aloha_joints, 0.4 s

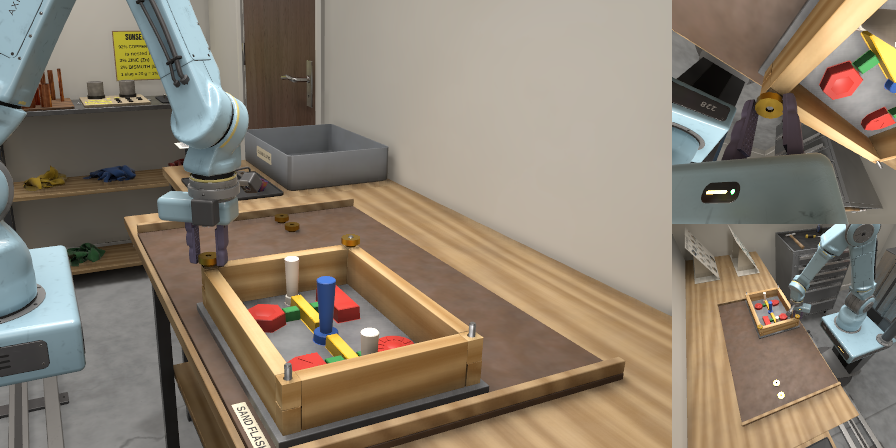R joints -10 23 -36 138 25 30 66, 373 -115 102, 1 1 -100, 79 -61 0, 29. Torso joints 518. Base. Camera 161 -979 445, 39 86 -32, 91 -41 1
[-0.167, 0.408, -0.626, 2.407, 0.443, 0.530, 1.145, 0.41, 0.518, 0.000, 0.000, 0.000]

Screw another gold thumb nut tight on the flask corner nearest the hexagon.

[-0.356, 0.477, -0.895, 2.434, 0.650, 0.615, 1.762, 0.33, 0.519, 0.000, 0.000, 0.000]
